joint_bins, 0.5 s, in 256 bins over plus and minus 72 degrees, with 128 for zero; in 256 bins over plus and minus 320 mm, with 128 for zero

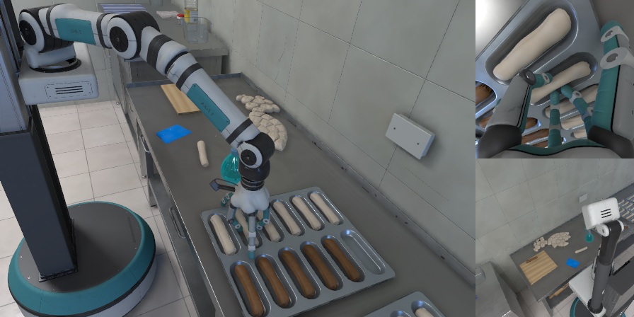R joints 55 75 48 0 57 -54, 469 -588 785, 1 0 -100, 100 -3 1, 24, tips 0 -20 147, 99 -32 140, 12 16 147, -11 16 147, -100 -32 140. Torso joints 700. Base. Camera 128 -1139 1467, 38 72 -58, 91 -41 8

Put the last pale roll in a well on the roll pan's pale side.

128 128 128 128 128 128 46 128 127 128 128 128 128 128 129 128 127 129 128 127 128 127 128 128 128 128
